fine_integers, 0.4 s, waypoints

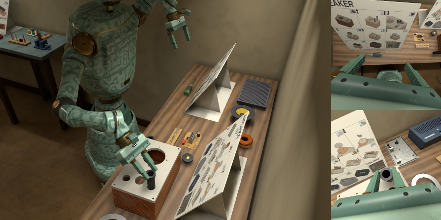R 642 -571 210, 73 -12 -68, -17 -98 -1, 32. L 409 167 331, 42 -7 -90, -16 -99 0, 110. Base. Camera 972 -1092 963, -36 70 -62, 88 47 0
64192,-57119,20953,28143,-2528,12338,3229,40923,16690,33067,30194,-2501,6823,11000,0,0,0

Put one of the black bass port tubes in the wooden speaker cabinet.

64250,-57148,20238,28133,-2526,12357,2152,40905,16695,33073,30194,-2502,6826,11000,1,3,1
